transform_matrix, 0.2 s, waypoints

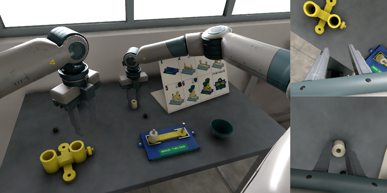R 737 -157 20, -1 0 -100, -25 -97 1, 31. L 543 144 207, 0 0 -100, 43 -90 0, 51. Camera 116 246 638, 63 -48 -61, -59 -81 3
right matrix: 0.967 -0.255 -0.005 0.737 -0.255 -0.967 -0.005 -0.157 -0.004 0.006 -1.000 0.020; gripper: 0.031
left matrix: 0.901 0.433 -0.001 0.543 0.433 -0.901 -0.001 0.144 -0.001 0.001 -1.000 0.207; gripper: 0.051

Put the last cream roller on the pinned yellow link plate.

right matrix: 0.967 -0.255 -0.006 0.737 -0.255 -0.967 -0.005 -0.157 -0.005 0.007 -1.000 0.022; gripper: 0.021
left matrix: 0.901 0.433 -0.001 0.542 0.433 -0.901 -0.001 0.143 -0.001 0.001 -1.000 0.208
